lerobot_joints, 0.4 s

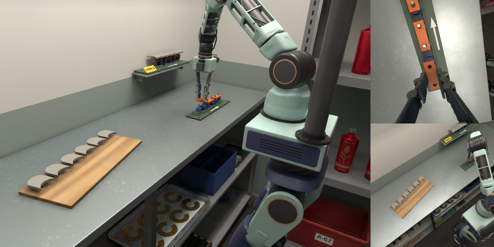R joints 12 47 -33 90 31 52 33, 482 -309 92, 0 1 -100, -100 -1 0, 23. Torso joints 418. Base. Camera -156 963 531, 46 -80 -38, -86 -51 6
{"j1.pos": 12.1, "j2.pos": 47.3, "j3.pos": -33.0, "j4.pos": 90.2, "j5.pos": 30.9, "j6.pos": 52.2, "j7.pos": 33.1, "grip.pos": 17, "t1.pos": 418.2, "forward.pos": 0.0, "left.pos": 0.0, "turn_left.pos": 0.0}

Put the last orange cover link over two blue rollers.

{"j1.pos": 12.2, "j2.pos": 47.6, "j3.pos": -32.8, "j4.pos": 90.5, "j5.pos": 31.1, "j6.pos": 51.4, "j7.pos": 32.8, "grip.pos": 9, "t1.pos": 418.2, "forward.pos": 0.0, "left.pos": -0.1, "turn_left.pos": 0.0}
